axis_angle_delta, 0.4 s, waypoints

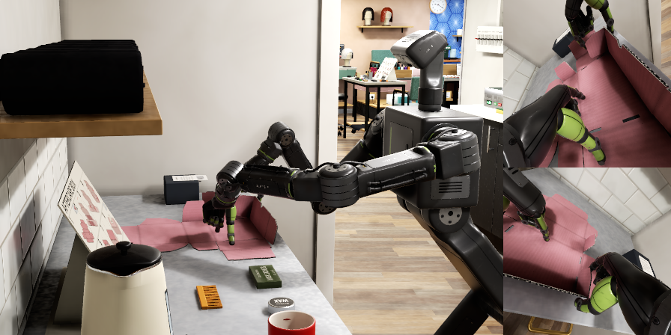R 484 -229 62, 0 3 -100, 98 -18 -1, 39, tips 15 13 124, 14 90 125, 6 43 74, -10 40 66, -22 39 60. L 577 -51 10, 1 -5 -100, -20 98 -5, 79, tips 15 20 117, 15 -104 124, 6 -43 74, -10 -40 66, -21 -39 60. Base. Camera 815 1769 576, -17 -97 -20, -99 17 0

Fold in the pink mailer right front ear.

right position: 0.2 0.4 -0.1; rotation: -0.84 0.54 0.05 1.0; gripper: 2.3; thumb: 0.0 1.0 0.0; index: 0.1 -1.5 0.1; middle: 0.0 0.0 0.0; ring: 0.0 0.0 0.0; little: 0.0 0.0 0.0
left position: -0.3 0.4 -2.0; rotation: 0.88 0.33 -0.34 2.7; gripper: 6.4; thumb: -0.4 -0.6 0.2; index: 0.4 1.3 0.4; middle: 0.0 0.0 0.0; ring: 0.0 0.0 0.0; little: 0.0 0.0 0.0
base: 0.0 0.0 0.0
